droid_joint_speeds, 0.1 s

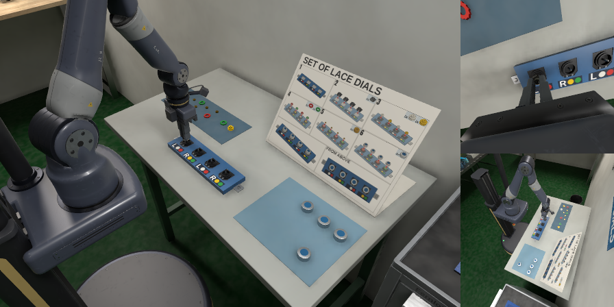R joints -14 39 111 1 30 13, 398 88 52, 0 1 -100, 1 -100 -1, 12. Torso joints 525. Base. Camera -6 -703 710, 45 61 -65, 77 -63 -6

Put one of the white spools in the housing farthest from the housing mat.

[0.01, 0.05, 0.01, 0.00, -0.06, -0.01, 0.92, 0.000, 0.000, 0.000, 0.00]
